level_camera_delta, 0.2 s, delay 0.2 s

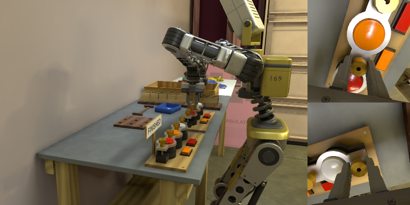R 255 325 1541, -1 100 0, 40 0 91, 26. L 195 329 1360, 0 100 0, 98 0 -20, 25. Base. Camera 417, 0 22 97, 100 0 0

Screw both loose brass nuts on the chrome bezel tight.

R501501498500605500495 L499499499500605501497
